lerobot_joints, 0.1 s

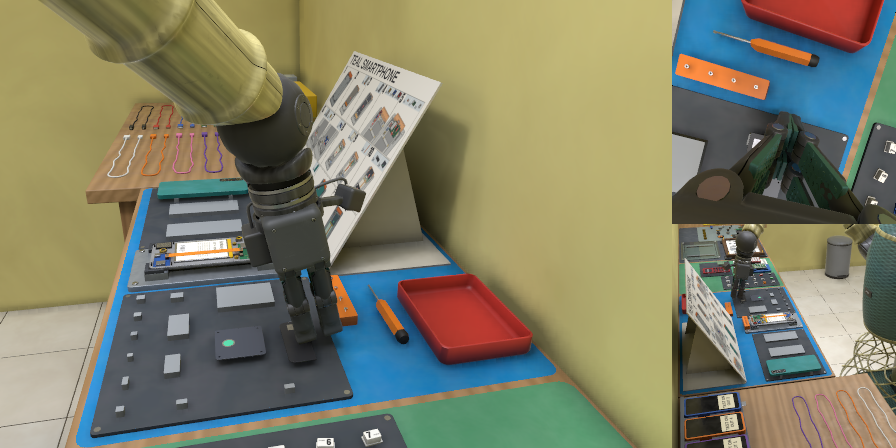R joints 142 26 30 112 -62 -47 58, 733 -169 29, 21 -2 -98, -7 -100 0, 0. Torso joints 419. Camera 603 -649 359, 28 88 -39, 96 -29 2
{"j1.pos": 142.2, "j2.pos": 26.3, "j3.pos": 30.1, "j4.pos": 111.5, "j5.pos": -62.0, "j6.pos": -46.7, "j7.pos": 58.0, "grip.pos": 0, "t1.pos": 419.1}

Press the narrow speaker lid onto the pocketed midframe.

{"j1.pos": 142.0, "j2.pos": 26.2, "j3.pos": 30.1, "j4.pos": 111.2, "j5.pos": -62.1, "j6.pos": -46.6, "j7.pos": 57.9, "grip.pos": 0, "t1.pos": 418.9}
